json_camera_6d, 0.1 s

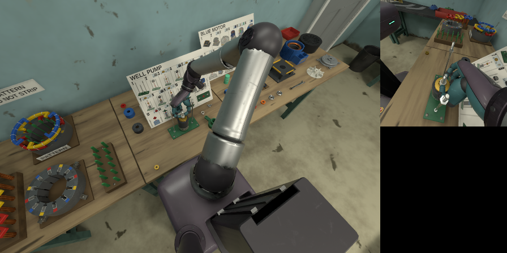R -38 -48 791, 18 80 58, -92 34 -19, 7, tips 18 31 107, 18 61 108, 6 45 63, -10 42 56, -22 41 51. Base. Head -31 60. Camera 779, 0 -50 -87
{"arm": {"position": [-0.038, -0.048, 0.791], "rotation": [0.352, 0.498, -0.793, -0.919, 0.344, -0.192], "gripper": 0.007, "thumb": [0.018, 0.031, 0.107], "index": [0.018, 0.061, 0.108], "middle": [0.006, 0.045, 0.063], "ring": [-0.010, 0.042, 0.056], "little": [-0.022, 0.041, 0.051]}, "base": [0.000, 0.000, 0.000], "head": [-0.535, 1.051]}

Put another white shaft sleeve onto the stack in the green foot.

{"arm": {"position": [-0.038, -0.048, 0.791], "rotation": [0.352, 0.498, -0.793, -0.919, 0.344, -0.192], "gripper": 0.024, "thumb": [0.016, 0.016, 0.109], "index": [0.016, 0.078, 0.110], "middle": [0.006, 0.044, 0.068], "ring": [-0.010, 0.040, 0.059], "little": [-0.022, 0.041, 0.054]}, "base": [0.000, 0.000, 0.000], "head": [-0.535, 1.051]}
